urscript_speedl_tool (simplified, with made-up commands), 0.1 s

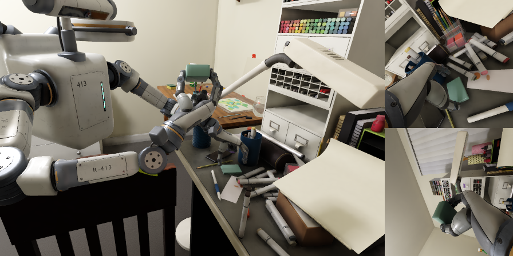R 15 90 525, -6 -76 64, 99 0 10, 46, tips 14 15 124, 24 76 125, 6 77 126, -10 42 56, -22 42 51. L 170 455 742, 12 99 -5, -98 11 -13, 82, tips 15 2 124, 24 -95 125, 6 -96 125, -10 -40 61, -22 -40 54. Camera 1247, 1 39 92, 100 -3 0

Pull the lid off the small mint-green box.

right: speedl(in_tool([0.000, 0.000, 0.000, 0.00, 0.00, 0.00]), a=5)
right: rq_move(172)
right: set_thumb([0.013, 0.000, -0.001])
right: set_index([0.000, 0.000, 0.000])
right: set_middle([0.000, 0.000, 0.000])
right: set_ring([0.000, 0.000, 0.000])
right: set_little([0.000, 0.000, 0.000])
left: speedl(in_tool([0.002, -0.001, -0.040, 0.38, 0.18, 0.00]), a=5)
left: rq_move(40)
left: set_thumb([0.000, 0.000, 0.000])
left: set_index([0.000, 0.000, 0.000])
left: set_middle([0.000, 0.000, 0.000])
left: set_ring([0.003, -0.008, 0.029])
left: set_little([0.000, 0.000, 0.000])
